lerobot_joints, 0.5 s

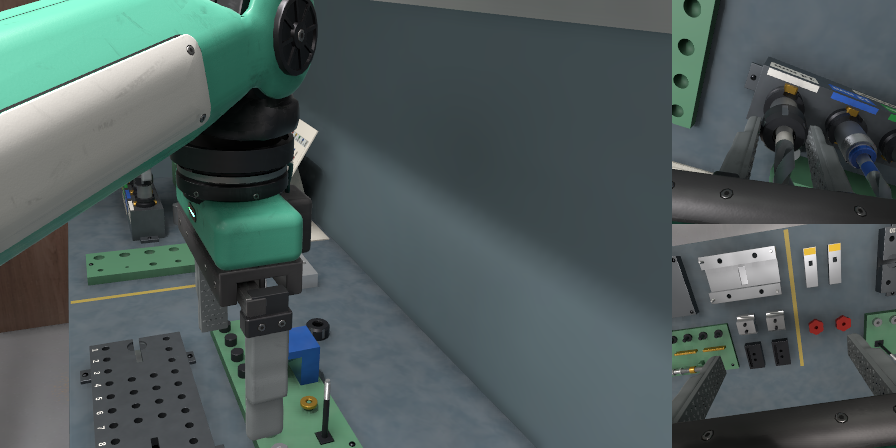R joints 127 76 -108 115 -75 103 -141, 461 -424 334, 0 0 -100, 0 100 0, 110. L joints 105 79 -113 90 -87 81 -161, 534 588 149, 1 0 -100, -14 99 0, 41. Torso joints 693. Base. Camera 371 -747 568, 41 83 -38, 91 -42 6
{"right_j1.pos": 127.3, "right_j2.pos": 76.3, "right_j3.pos": -108.2, "right_j4.pos": 114.7, "right_j5.pos": -74.8, "right_j6.pos": 102.6, "right_j7.pos": -141.3, "right_grip.pos": 100, "left_j1.pos": 105.0, "left_j2.pos": 78.6, "left_j3.pos": -112.8, "left_j4.pos": 90.3, "left_j5.pos": -87.2, "left_j6.pos": 81.4, "left_j7.pos": -160.7, "left_grip.pos": 37, "t1.pos": 692.5, "forward.pos": 0.0, "left.pos": 0.0, "turn_left.pos": 0.0}

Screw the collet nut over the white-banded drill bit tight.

{"right_j1.pos": 127.3, "right_j2.pos": 76.3, "right_j3.pos": -108.2, "right_j4.pos": 114.7, "right_j5.pos": -74.8, "right_j6.pos": 102.6, "right_j7.pos": -141.3, "right_grip.pos": 100, "left_j1.pos": 104.7, "left_j2.pos": 78.4, "left_j3.pos": -112.6, "left_j4.pos": 89.9, "left_j5.pos": -87.0, "left_j6.pos": 81.7, "left_j7.pos": -163.4, "left_grip.pos": 48, "t1.pos": 692.5, "forward.pos": 0.0, "left.pos": 0.1, "turn_left.pos": 0.0}
